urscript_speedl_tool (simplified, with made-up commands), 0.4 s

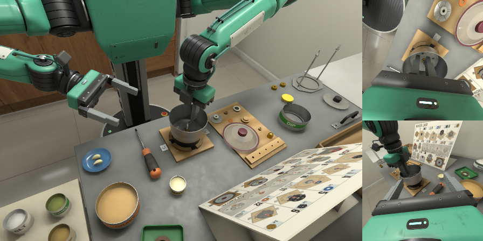R -128 368 383, 94 26 -23, -23 0 -97, 110. L 56 452 441, 0 100 0, 77 0 -64, 15. Base. Camera 550, 4 74 67, 100 -6 0

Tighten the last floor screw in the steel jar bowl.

right: speedl(in_tool([0.000, 0.000, 0.000, 0.00, 0.00, 0.00]), a=5)
right: rq_move(0)
left: speedl(in_tool([0.001, -0.001, 0.016, 0.00, -0.01, -1.68]), a=5)
left: rq_move(220)
set_base([0.000, 0.000, 0.000])
